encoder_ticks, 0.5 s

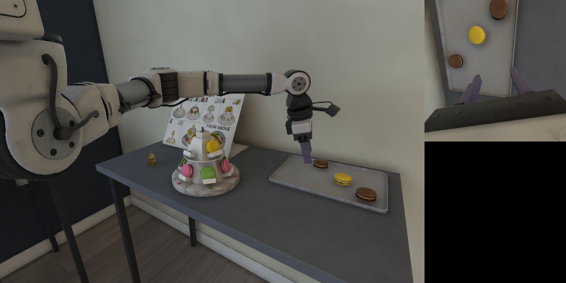R joints -13 94 92 84 88 73 20, 779 -334 962, 12 -23 -97, -99 0 -13, 62. Torso joints 682. Base. Camera 104 -311 1225, 87 38 -32, 39 -92 -5
1903,3118,3099,2999,3051,2881,2277,62,682,0,0,2048

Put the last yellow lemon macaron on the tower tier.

2021,3020,3054,2784,3028,2756,2294,62,682,0,0,2048
